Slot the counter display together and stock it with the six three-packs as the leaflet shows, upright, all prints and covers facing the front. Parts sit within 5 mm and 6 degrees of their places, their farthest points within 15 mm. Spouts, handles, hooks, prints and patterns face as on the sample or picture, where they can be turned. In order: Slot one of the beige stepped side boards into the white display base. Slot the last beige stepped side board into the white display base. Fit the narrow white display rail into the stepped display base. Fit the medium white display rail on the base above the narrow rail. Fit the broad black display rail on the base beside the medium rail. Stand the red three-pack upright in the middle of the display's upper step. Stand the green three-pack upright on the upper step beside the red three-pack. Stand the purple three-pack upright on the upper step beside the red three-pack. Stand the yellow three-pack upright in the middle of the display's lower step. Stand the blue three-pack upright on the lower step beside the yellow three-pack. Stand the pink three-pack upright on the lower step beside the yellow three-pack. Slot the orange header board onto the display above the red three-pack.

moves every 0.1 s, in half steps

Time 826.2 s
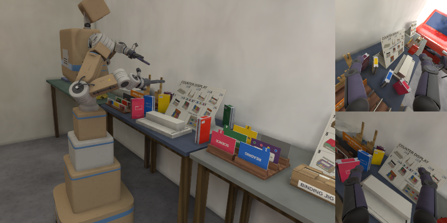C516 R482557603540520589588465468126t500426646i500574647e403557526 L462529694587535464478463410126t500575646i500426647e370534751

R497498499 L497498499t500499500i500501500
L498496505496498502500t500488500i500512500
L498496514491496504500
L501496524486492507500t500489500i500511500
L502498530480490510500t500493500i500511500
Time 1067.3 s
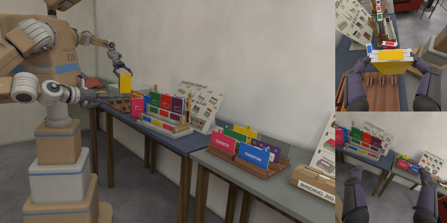C516 R454551475572520567569465436126t500426646i500574647e348540425 L427555678551559437421502439087t500552646i500449647e354495682

hold
hold
hold
hold
L521488494502498499500
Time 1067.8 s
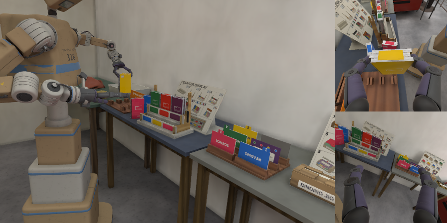C516 R453551476572520567569465436126t500426646i500574647e348540425 L427556679551559437421502439087t500552646i500449647e354495682

L547482492502494499500
L575478489501490497500
L593474489501488497500
L600470486503486496500
L606468483503484496500
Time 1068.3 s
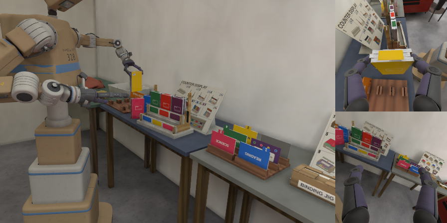C516 R453551476572520567569465436126t500426646i500574647e348540425 L450550676557558443427504432087t500552646i500449647e363499682

L606468479504482496500
L604470475504482494500
L600472472504482494500
L600474468503480492500
L601476461503480492500
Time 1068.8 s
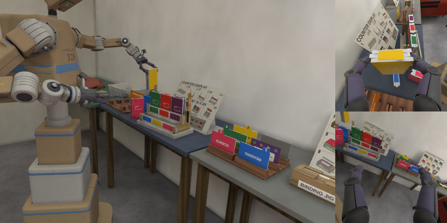C516 R453551476572520567569465436126t500426646i500574647e347540425 L478544670569557454440509421087t500552646i500449647e377503680

L596478454503480492500e546514484
L593480445502478490500e544514485
L589482436502478490500
L584486427501478488500
L577486421501478488500
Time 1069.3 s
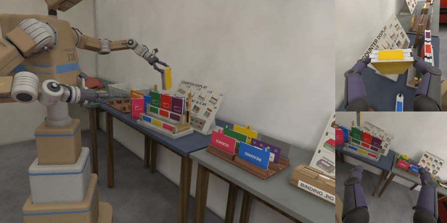C516 R453551476572520567569465436126t500426646i500574647e347540425 L502540654580551469456514411087t500552646i500449647e390508675

L568488412498478487500
L562486404498478487500
L548486400498476487500
L536484393496474487500
L522480388494472487500
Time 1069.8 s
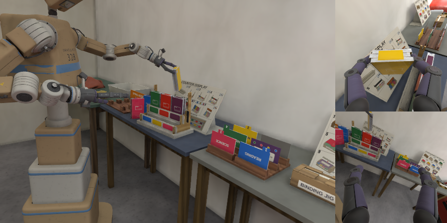C516 R453551476572520567569465436126t500426646i500574647e347540425 L517537629590542486478515404087t500552646i500449647e403516665

L508478386493470490500e549558428
L493474387492470493500e547570411
L477474391489470496500e542570401
L462476396487470502500e535560400
L448482401485470505500e530544403
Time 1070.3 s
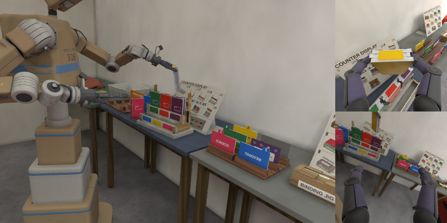C516 R453551475572520567569465436126t500426646i500574647e347540425 L513531601592539507505506400087t500552646i500449647e414532643

L439494410483470511500e527524415
L437514422483472515500
L446542446484472517500
L460570469487470518500e516492470
L477590494490468516500e513488485
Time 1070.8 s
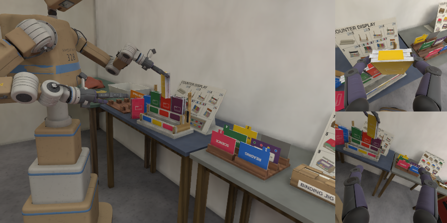C516 R453551475572520567569465436126t500426646i500574647e347540425 L500542586581554524531495405087t500552646i500449647e420535627

L489600514495466512500e509490487
L493598526497464508500e508494480
L491594531501462506500e509498469
L487578533504462504500e510500462
L484562530506466504500e506504459
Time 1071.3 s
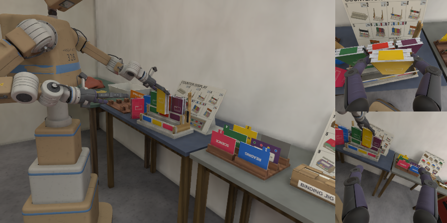C516 R454551475572520567569465436126t500426646i500574647e347540425 L497567594565558549561498421087t500552646i500449647e422533622

L481546525506472504500e503504461
L484530517505480502500e502504468
L488514508503488501500
hold
hold
hold
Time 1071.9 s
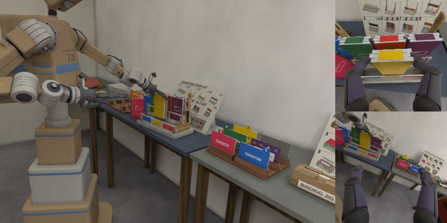C516 R453551475572520567569465436126t500426646i500574647e347540425 L495573597557557559571501429087t500552646i500449647e423534615

hold
hold
L497496504
L496498504
L496498504
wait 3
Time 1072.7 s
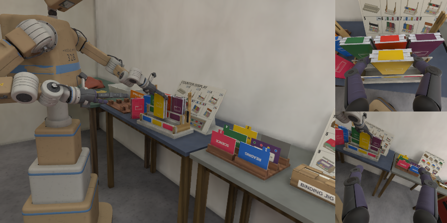C516 R453551475572520567569465436126t500426646i500574647e347540425 L495573597557557559571501429087t500552646i500449647e423534616

L496500504
L496504504
L496506504
L497506504
L497506504e497504490
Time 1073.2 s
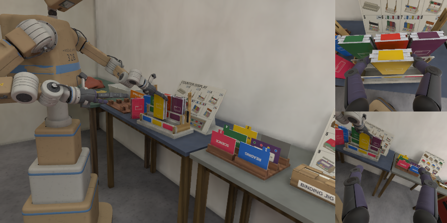C516 R453551475572520567569465436126t500426646i500574647e347540425 L495575598557557559571501429087t500552646i500449647e422535616

L496506502e498504487
L498506501e496504488
L498506501e497506490
L498504501e497506490
L496506502e496506491
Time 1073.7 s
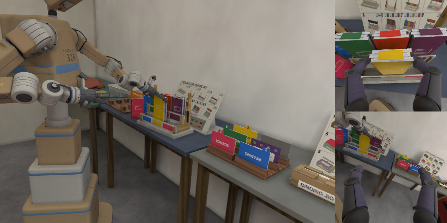C516 R453551475572520567569465436126t500426646i500574647e347540425 L495578598557557558571501429087t500552646i500449647e422536614

L497506504e496506491
L496508502e495508489
L496508502
L498508501
L498508501
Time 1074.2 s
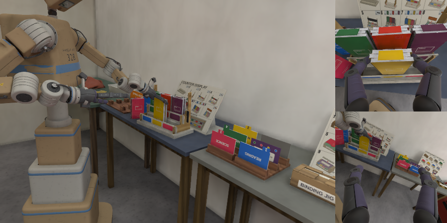C516 R453551475572520567569465436126t500426646i500574647e347540425 L495581598557557559571501429087t500552646i500449647e421538612

L496508502
L496508502
L496508500
L496508500
L496508502
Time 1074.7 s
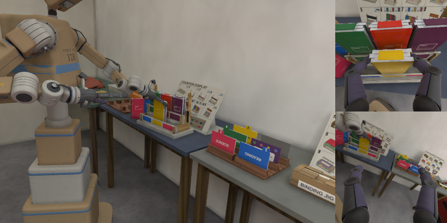C516 R453551475572520567569465436126t500426646i500574647e347540425 L494584598557557559571501429087t500552646i500449647e419539611

L499508503
L498508501e493508486
L496508502e493508486
L496508502e492508488
L496508502
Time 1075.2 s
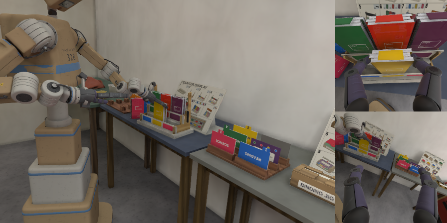C516 R453551475572520567569465436126t500426646i500574647e347540425 L495587598557557559571501429087t500552646i500449647e418541608

L496508502
hold
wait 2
L498498501t500468496i500548489
Lt500488500i500519499
Lt500501500i500499500
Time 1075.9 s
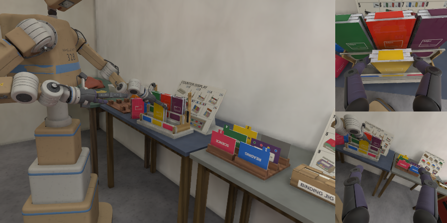C516 R453551475572520567569465436126t500426646i500574647e347540425 L495588598557557559571501429088t500552646i500448647e417542607

L496498502t500503500i500497500
Lt500505500i500496501
Lt500509500i500492501
Lt500507500i500493500
Lt500503500i500498500
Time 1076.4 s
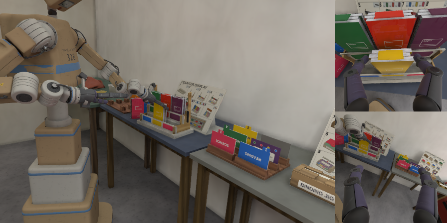C516 R453551475572520567569465436126t500426646i500574647e347540425 L494588598557557559571501429106t500561646i500439647e417542607

Li500501499
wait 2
L489478492
L480458483
L474448479
L479448484499500498500t500494500i500506500
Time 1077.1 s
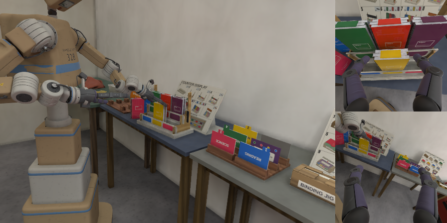C516 R453551475572520567569465436126t500426646i500574647e347540425 L491582595558557558570501429103t500561646i500441646e421537609

L498444501501506497500t500488500i500512500
L521440521505512493500i500512500
L542438544511518490500t500492500i500512500
L554436558514522488500t500496500i500512500
L554446572519526488500t500496500i500512500
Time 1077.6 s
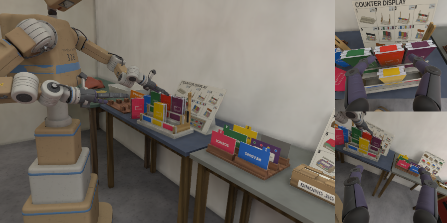C516 R454551475572520567569465436126t500426646i500574647e347540425 L499566601568550554561502421076t500548646i500456646e424530620

L545460581521530489500t500495500i500511500
L530480588521534492500t500492500i500505500
L517494592521534494500t500492500i500505500
L503502590521534494500t500497500i500501500e428522601
L492502591521534496500t500492499i500516497e418510604
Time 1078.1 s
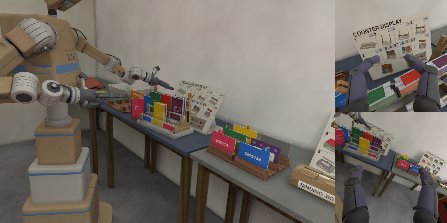C516 R453551475572520567569465436126t500426646i500574647e347540425 L507562623585536540537515408056t500539646i500466647e412534644

L481498592519536497500t500496500i500501500e409496604
L469492594517536498500t500495500e403476605
L456476591515536499500e403450600
L445462588514536502500e401430592
L436454586514534502500e400414581
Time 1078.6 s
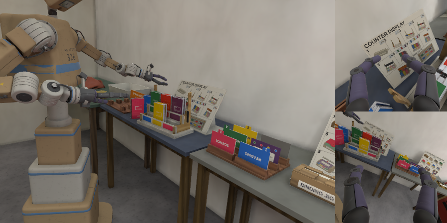C516 R453551476572520567569465436126t500426646i500574647e347540425 L499557646594530516507530405049t500534646i500468646e387525671

L428460579512534505500e401412565
L422486572513532512500
L419518567513530516500
L423546561513530518500
L427562555512528519500
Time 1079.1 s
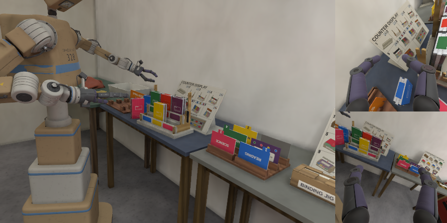C516 R453551476572520567569465436126t500426646i500574647e347540425 L479558664592539494477540412050t500534646i500467646e365507682

L426570548512526519500
L426572544511526517500
L429570538508524516500
L435566535508522516500
L448550526506518513500
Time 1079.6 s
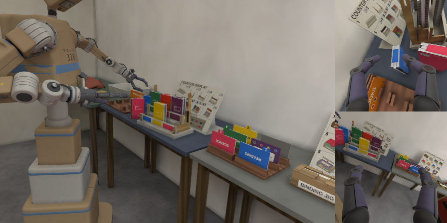C516 R453551476572520567569465436126t500426646i500574647e348540425 L460577676581554478451542423050t500534646i500467646e359504682

L462536517506512508500
L478518509504506504500
L492504502501502502500
hold
hold
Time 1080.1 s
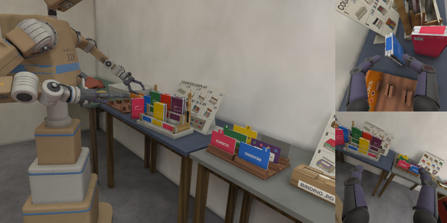C516 R453551476572520567569465436126t500426646i500574647e348540425 L455583678578558475445542428050t500534646i500467646e359505682

hold
hold
hold
L499496494
hold
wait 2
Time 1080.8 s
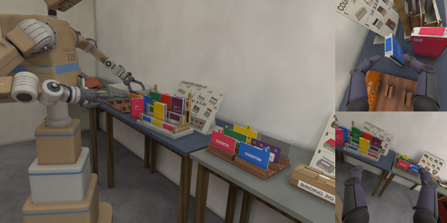C516 R453551476572520567569465436126t500426646i500574647e348540425 L455583678578558475445542427050t500534646i500467646e359505682

L513506494
L526516489
L539524485
L544528485502500499500
L541526484
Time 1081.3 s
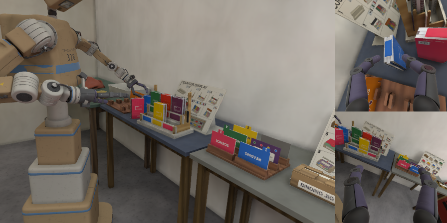C516 R453551476572520567569465436126t500426646i500574647e348540425 L463588675578558475445542428050t500534646i500467646e365511681

L536522487
L532520488
L526518489
L514510493
hold
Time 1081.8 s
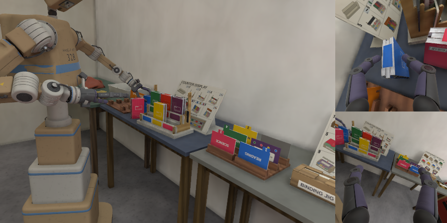C516 R453551476572520567569465436126t500426646i500574647e347540425 L471594673578558475445542428050t500534646i500467646e372518678

hold
Lt500495500i500505500
L499496498
Lt500495500
Lt500495500i500505500
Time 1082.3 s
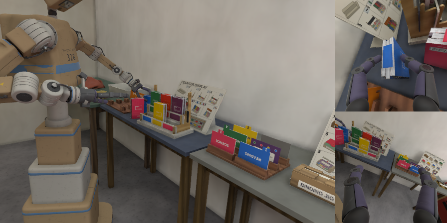C516 R453551476572520567569465436126t500426646i500574647e347540425 L471594673578558475445542428040t500529646i500472646e372518678

Lt500495500i500505500
Lt500495500i500505500
Lt500495500i500505500
Lt500494499i500508498
Lt500481493i500527489
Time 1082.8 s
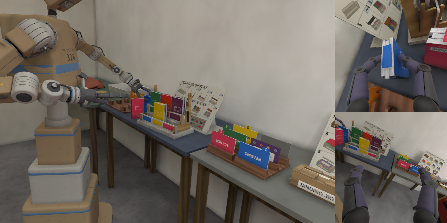C516 R453551476572520567569465436126t500426646i500574647e347540425 L471594673578558475445542428032t500524646i500476647e372518678

Lt500470485i500543476
Lt500466482i500546472
Lt500466482i500546472
hold
hold
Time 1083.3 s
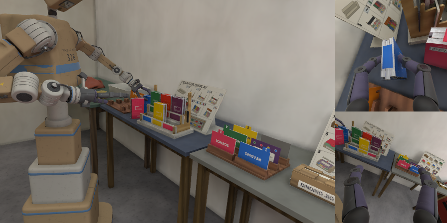C516 R453551476572520567569465436126t500426646i500574647e347540425 L471594673578558475445542428027t500522645i500478645e372518678

L499484498
L499472498
L497464499
L497466499
L497478499
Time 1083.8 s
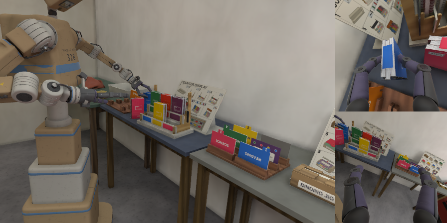C516 R453551476572520567569465436126t500426646i500574647e347540425 L471588673578558475445542428027t500522645i500478645e370515679

hold
L499494498
hold
L498492496
L496474493500502500500
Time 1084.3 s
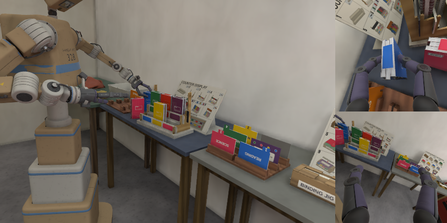C516 R453551476572520567569465436126t500426646i500574647e347540425 L471587672577558475445542428027t500522645i500478645e370514679

L496450488500504500500
L498424479498506501500
L497408472498506501500
L496396469498506501500
L492392466498508501500
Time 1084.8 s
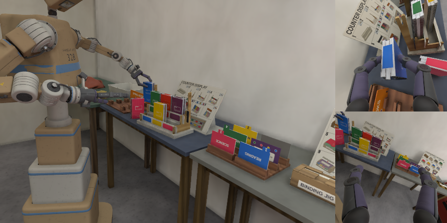C516 R453551476572520567569465436126t500426646i500574647e347540425 L470566666576558471442541430027t500522645i500479645e365505682

L487394462498510501500
L482398460498510501500
L475402454498510501500
L470408448498512501500
L470418435497514499500
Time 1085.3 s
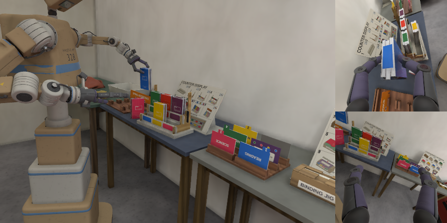C516 R453551476572520567569465436126t500426646i500574647e347540425 L465541655573558464435540435027t500522645i500479645e358497683

L477430422496514497500
L493452410493512495500
L509478402492512493500
L514510403490512494500
L515540410492510497500e542526499
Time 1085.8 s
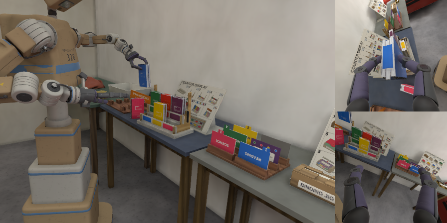C516 R453551476572520567569465436126t500426646i500574647e348540425 L465536630570553453430539440027t500522645i500479645e362498683

L514568430496504502500e543528496
L514584448501500502500e547532492
L514596462504494503500
L516598470506490504500
L519596475509488504500
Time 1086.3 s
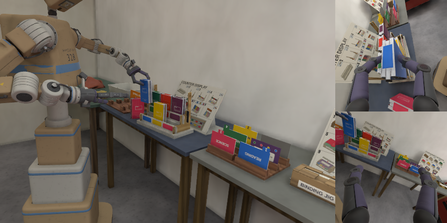C516 R453551476572520567569465436126t500426646i500574647e347540425 L470560619570556456431538439027t500522645i500479645e374507680

L521588479509488504500
L522568482507490501500
L518546487504494500500
L509524491503496501500
hold
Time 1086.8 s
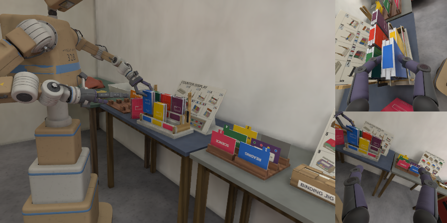C516 R453551476572520567569465436126t500426646i500574647e347540425 L475573615572559463434540436027t500522645i500479645e382518676

hold
hold
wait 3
L498496501
L499496503
hold
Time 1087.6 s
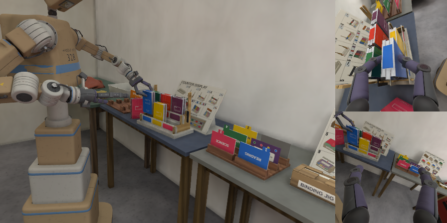C516 R453551476572520567569465436126t500426646i500574647e347540425 L475573615572559463434540436027t500522645i500479645e382518676

hold
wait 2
L498498496
L499500494499500498500
L501502493
L500504496
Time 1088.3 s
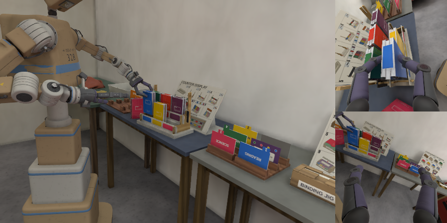C516 R453551476572520567569465436126t500426646i500574647e347540425 L476574614572558463435540436027t500522645i500479645e383518675

L499504498
L500506500
L498506501
L498506501
L498506501
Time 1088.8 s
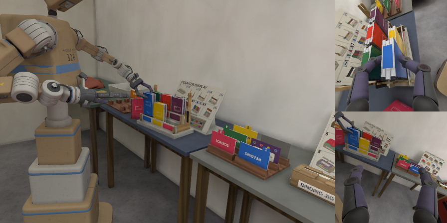C516 R453551476572520567569465436126t500426646i500574647e347540425 L476577615572558463435540436027t500522645i500479645e383520675

L497506499
L497506499i500545474
L498506501
L498508501
L497508499
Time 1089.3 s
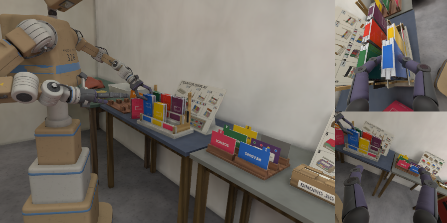C516 R453551476572520567569465436126t500426646i500574647e347540425 L476580615572558463435540436027t500522645i500479645e383521674

L497508499
L499508498
L499508498
L498506501
L498508501
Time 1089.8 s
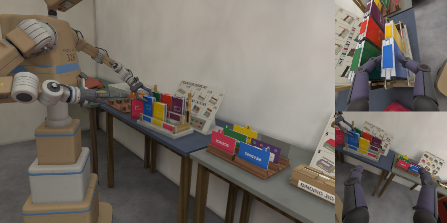C516 R453551476572520567569465436126t500426646i500574647e347540425 L476582615572558463435540436027t500522645i500479645e383523674

L497508499
L497508499
L498508501
L498508501
L497508499
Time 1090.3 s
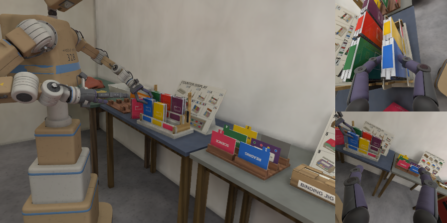C516 R453551476572520567569465436126t500426646i500574647e347540425 L476586615572558463435540436027t500522645i500479645e383524673

L497508499
L497508499
L497508499
L497504499
L498500501
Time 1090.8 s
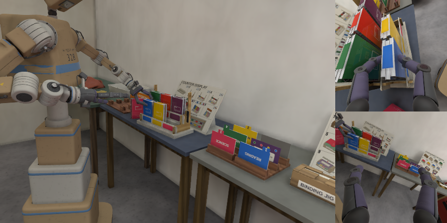C516 R453551475572520567569465436126t500426646i500574647e347540425 L476588615572558463435540436027t500522645i500478645e383526672

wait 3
L497498499t500482493i500525490
Lt500501500i500501500
Lt500502500i500498500
Lt500504500i500497500
Li500498500
L499496498499500498500
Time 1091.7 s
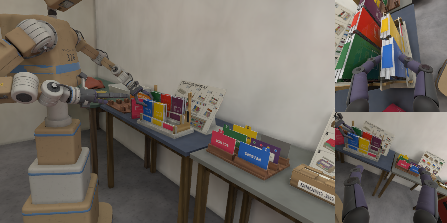C516 R453551476572520567569465436126t500426646i500574647e347540425 L476588615572558463435540436035t500526645i500474646e383526672

hold
hold
L489480505
L479464511
L471454514
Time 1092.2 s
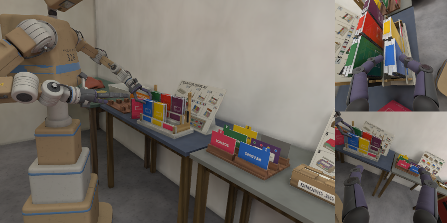C516 R453551476572520567569465436126t500426646i500574647e347540425 L473584616573558463435540436035t500526645i500474646e381524674

L472452516t500505500i500495500
L477448521500498500500t500506500i500494500
L482448527501496497500t500506501i500494501
L487440538500494491500
L494436546499492489500
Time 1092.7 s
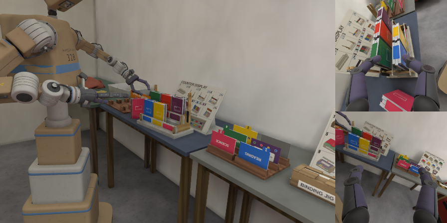C516 R453551476572520567569465436126t500426646i500574647e347540425 L469570624576555466439543433048t500533646i500468647e373514679

L496442542497492490500i500499500
L498456532498494492500
L497476517
L498490505
hold
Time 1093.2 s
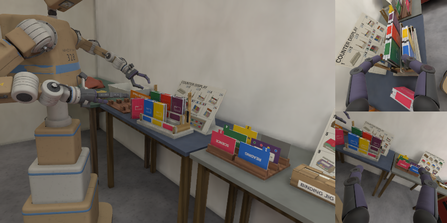C516 R453551476572520567569465436126t500426646i500574647e348540425 L469562630580551468443545431049t500533646i500468647e367509681

hold
hold
hold
hold
L497500499
